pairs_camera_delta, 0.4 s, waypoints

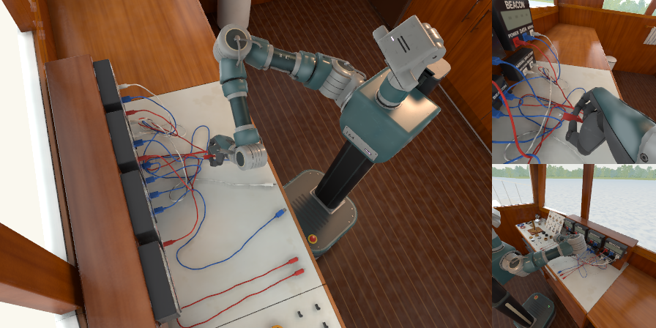R -120 -21 1177, -55 47 69, -15 -87 48, 2, tips 18 34 106, 19 57 108, 7 45 62, -10 43 56, -22 42 51. Base. Camera 1985, 8 -46 -89

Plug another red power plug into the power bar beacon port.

position x=-15 y=+72 z=-27 rotation rx=+3.0 ry=-8.0 rz=-10.6 grip=-2 thumb thumb_x=+1 thumb_y=+9 thumb_z=-5 index index_x=+2 index_y=-10 index_z=-5 middle middle_x=+0 middle_y=+0 middle_z=+1 ring ring_x=+0 ring_y=-1 ring_z=+0 little little_x=+1 little_y=-1 little_z=+1 | base forward=+0 left=+0 turn_left=+0.0
